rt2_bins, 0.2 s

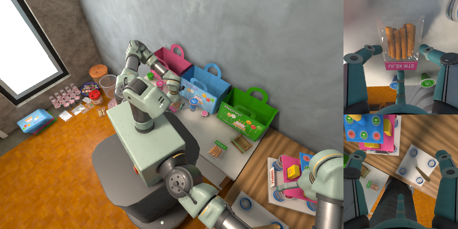R 369 -472 376, 24 -18 -95, -95 -26 -19, 142, tips 0 -82 147, 71 41 147, -71 41 147. L 347 291 35, 0 0 -100, 67 -74 0, 75, tips 0 49 147, 41 -26 147, -34 -19 146. Base. Camera -82 -332 1033, 31 47 -82, 83 -56 0

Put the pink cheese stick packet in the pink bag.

0 128 128 128 128 128 128 0 128 128 128 128 128 128 128 128 128 131 139 169 128 128 150 147 128 128 128 128 128 128 128 128 128 128 128 128
